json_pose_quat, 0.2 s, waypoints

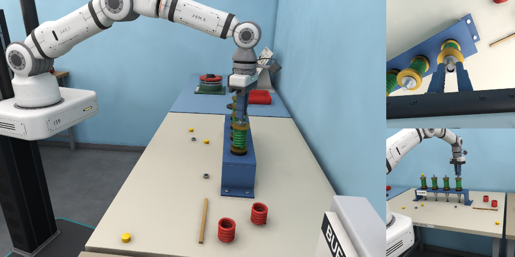R 784 71 230, 0 0 -100, -15 -99 0, 18. Base. Camera 928 -724 507, -32 87 -38, 94 35 1
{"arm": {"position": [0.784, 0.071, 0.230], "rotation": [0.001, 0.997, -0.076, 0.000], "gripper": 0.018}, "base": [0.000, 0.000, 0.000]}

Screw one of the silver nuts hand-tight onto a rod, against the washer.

{"arm": {"position": [0.785, 0.071, 0.226], "gripper": 0.000}}
